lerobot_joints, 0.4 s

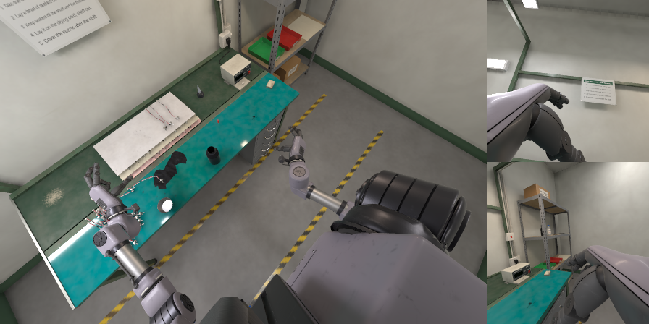R joints -37 18 107 -67 -53 148, 324 -453 262, 73 -22 -65, 3 -94 35, 96, tips 15 -12 123, 26 105 124, 5 106 125, -16 106 122, -40 102 103. L joints 19 5 76 109 -18 -63, 697 151 338, 72 -61 -34, -62 -35 -70, 96, tips 15 12 123, 26 -105 124, 5 -106 125, -11 -40 66, -27 -38 59. Torso joints 638. Base. Camera 198 -41 965, 25 -27 -93, -73 -68 0
{"right_j1.pos": -36.9, "right_j2.pos": 18.1, "right_j3.pos": 107.0, "right_j4.pos": -67.0, "right_j5.pos": -52.9, "right_j6.pos": 147.9, "right_grip.pos": 100, "right_thumb_x.pos": 15.0, "right_thumb_y.pos": -12.1, "right_thumb_z.pos": 123.1, "right_index_x.pos": 25.9, "right_index_y.pos": 105.4, "right_index_z.pos": 124.4, "right_middle_x.pos": 5.0, "right_middle_y.pos": 106.3, "right_middle_z.pos": 125.3, "right_ring_x.pos": -16.1, "right_ring_y.pos": 106.2, "right_ring_z.pos": 121.7, "right_little_x.pos": -39.7, "right_little_y.pos": 102.0, "right_little_z.pos": 103.2, "left_j1.pos": 19.1, "left_j2.pos": 4.6, "left_j3.pos": 75.6, "left_j4.pos": 108.9, "left_j5.pos": -17.6, "left_j6.pos": -63.1, "left_grip.pos": 100, "left_thumb_x.pos": 15.0, "left_thumb_y.pos": 12.3, "left_thumb_z.pos": 123.0, "left_index_x.pos": 25.9, "left_index_y.pos": -105.5, "left_index_z.pos": 124.4, "left_middle_x.pos": 5.0, "left_middle_y.pos": -106.2, "left_middle_z.pos": 125.3, "left_ring_x.pos": -11.3, "left_ring_y.pos": -39.6, "left_ring_z.pos": 66.0, "left_little_x.pos": -27.1, "left_little_y.pos": -37.9, "left_little_z.pos": 59.5, "t1.pos": 637.6, "forward.pos": 0.0, "left.pos": 0.0, "turn_left.pos": 0.0}

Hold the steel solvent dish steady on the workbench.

{"right_j1.pos": -36.9, "right_j2.pos": 18.1, "right_j3.pos": 107.0, "right_j4.pos": -67.1, "right_j5.pos": -53.0, "right_j6.pos": 147.9, "right_grip.pos": 100, "right_thumb_x.pos": 15.0, "right_thumb_y.pos": -12.0, "right_thumb_z.pos": 123.1, "right_index_x.pos": 25.9, "right_index_y.pos": 105.4, "right_index_z.pos": 124.4, "right_middle_x.pos": 5.0, "right_middle_y.pos": 106.3, "right_middle_z.pos": 125.3, "right_ring_x.pos": -16.1, "right_ring_y.pos": 106.1, "right_ring_z.pos": 121.8, "right_little_x.pos": -39.7, "right_little_y.pos": 102.0, "right_little_z.pos": 103.2, "left_j1.pos": 23.6, "left_j2.pos": 10.2, "left_j3.pos": 76.2, "left_j4.pos": 88.9, "left_j5.pos": -45.6, "left_j6.pos": -34.0, "left_grip.pos": 100, "left_thumb_x.pos": 15.0, "left_thumb_y.pos": 11.9, "left_thumb_z.pos": 123.1, "left_index_x.pos": 25.9, "left_index_y.pos": -105.4, "left_index_z.pos": 124.4, "left_middle_x.pos": 5.0, "left_middle_y.pos": -106.2, "left_middle_z.pos": 125.3, "left_ring_x.pos": -11.2, "left_ring_y.pos": -39.6, "left_ring_z.pos": 65.9, "left_little_x.pos": -26.8, "left_little_y.pos": -37.9, "left_little_z.pos": 59.4, "t1.pos": 637.6, "forward.pos": 0.0, "left.pos": 0.2, "turn_left.pos": 0.0}
